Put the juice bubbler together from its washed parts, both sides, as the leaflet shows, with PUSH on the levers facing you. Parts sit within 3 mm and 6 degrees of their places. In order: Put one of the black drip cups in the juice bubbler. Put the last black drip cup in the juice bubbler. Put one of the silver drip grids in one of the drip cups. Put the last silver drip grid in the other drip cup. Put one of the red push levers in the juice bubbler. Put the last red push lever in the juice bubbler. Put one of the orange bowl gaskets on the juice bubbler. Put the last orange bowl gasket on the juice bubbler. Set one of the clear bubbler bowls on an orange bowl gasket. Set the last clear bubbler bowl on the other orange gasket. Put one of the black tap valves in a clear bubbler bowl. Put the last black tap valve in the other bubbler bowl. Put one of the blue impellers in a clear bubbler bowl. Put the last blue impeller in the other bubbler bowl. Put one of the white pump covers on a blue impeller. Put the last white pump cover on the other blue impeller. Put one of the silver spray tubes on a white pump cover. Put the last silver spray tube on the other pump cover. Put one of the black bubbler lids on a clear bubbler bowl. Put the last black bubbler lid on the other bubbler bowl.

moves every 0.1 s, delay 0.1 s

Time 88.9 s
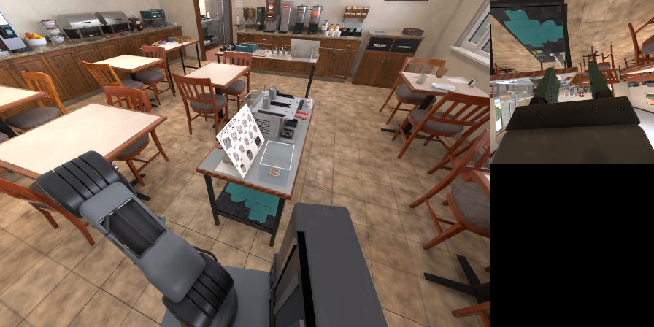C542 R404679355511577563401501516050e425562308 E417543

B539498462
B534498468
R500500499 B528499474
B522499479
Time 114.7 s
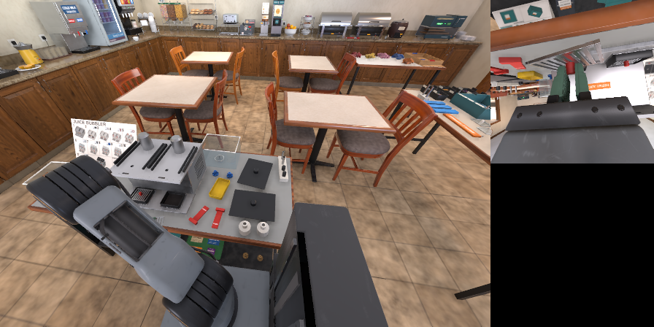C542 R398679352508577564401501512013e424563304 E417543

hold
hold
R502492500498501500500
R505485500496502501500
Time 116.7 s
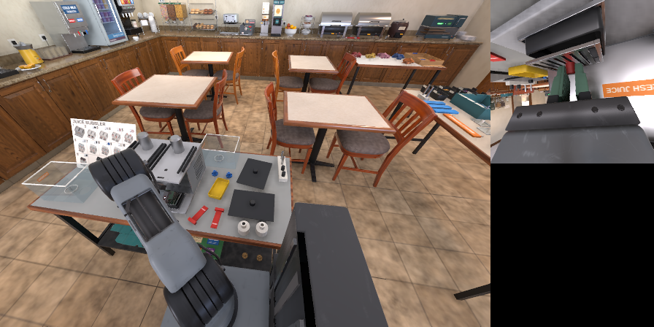C542 R407681391527577558408501540013e429575325 E417543

hold
R499499500
hold
R500501500500500501500
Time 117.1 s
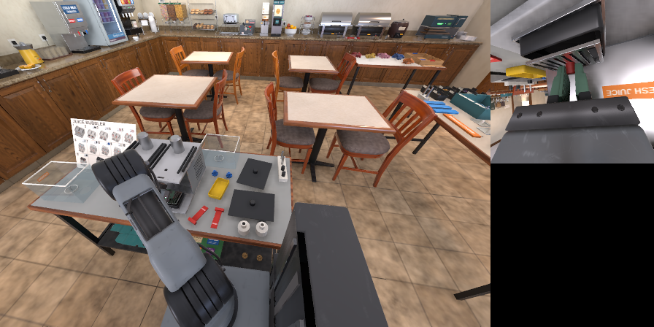C542 R407681391527577558408501540013e429575325 E417543

R500503500
R501508500500500501500
R500512500
R500510500
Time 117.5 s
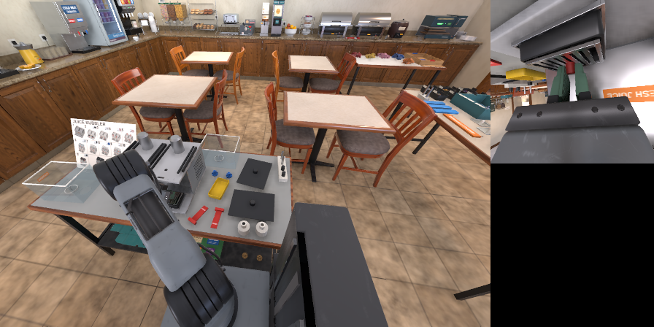C542 R407685391526577558408500540013e428577326 E417543

hold
hold
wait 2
R501500500
hold
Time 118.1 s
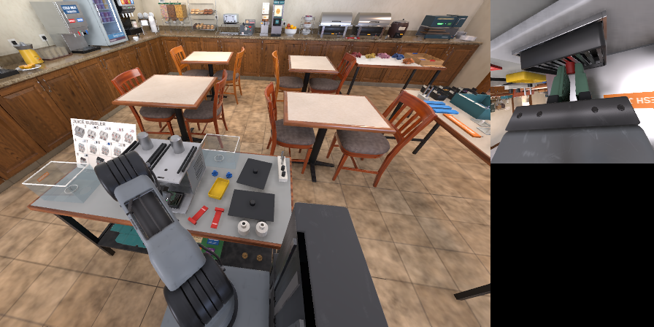C542 R407685391526577559408500540013e428578326 E417543

hold
hold
R500500500500500500510
hold
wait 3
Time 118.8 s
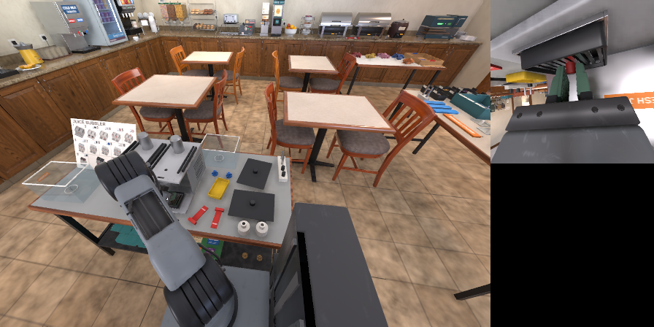C542 R407685391526577559408500540023e428578326 E417543

hold
R500495500
R500487499
R500482490500500500539
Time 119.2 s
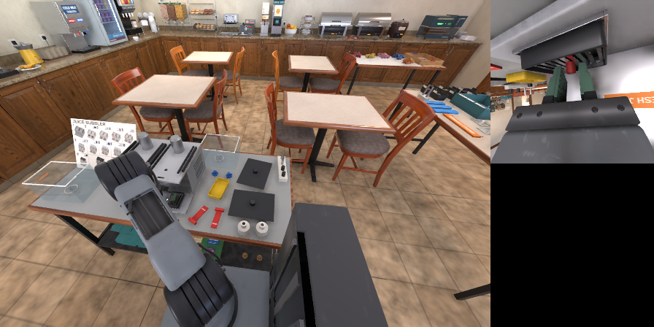C542 R407683391526577559408500540023e429576326 E417543

R498483476
R497486464
R497486456
R498485451499501500500
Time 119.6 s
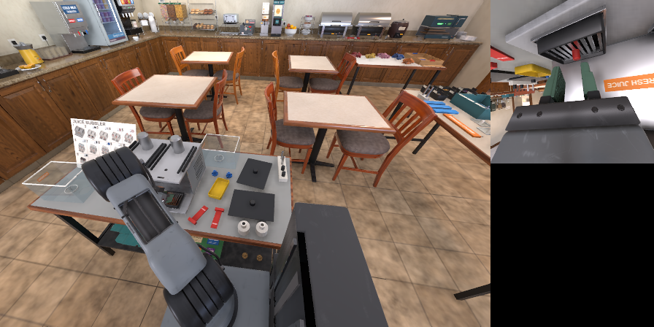C542 R406677380525577559408500540038e429567317 E417543

R498485449498501501500
R501484453497501501500
R506481461494502502500
R514479475491503504500
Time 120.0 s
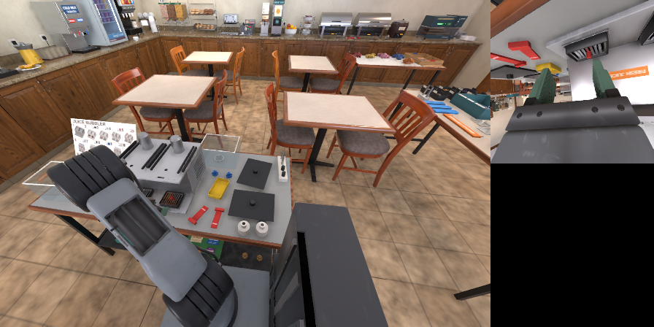C542 R407668357525580555409500541062e432556305 E417543

R522478492488504506500
R528482498485505507500
R531488494484505507500
R530499494484504508500
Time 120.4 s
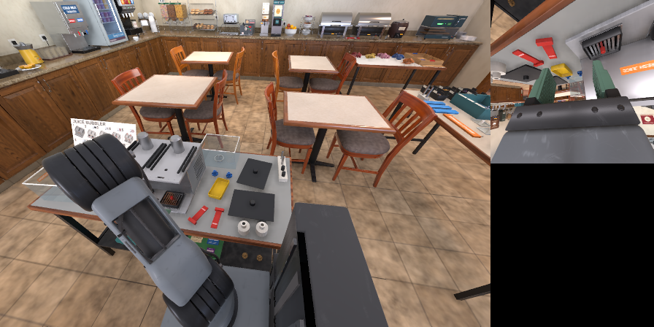C542 R416661354520590539411500547062e446547302 E417543

R529512503484504508500
R527525510484504509500
R524536510485504509500
R522542508487503508500
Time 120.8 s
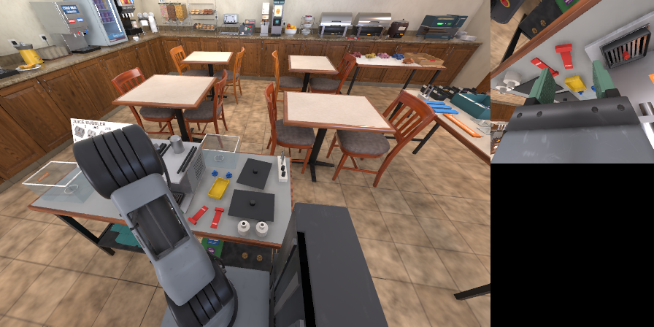C542 R428668355509598515415500552062e451550312 E417543

R518545507489502507500
R513541506492502505500
R506532503496501503500
R502520501498500501500
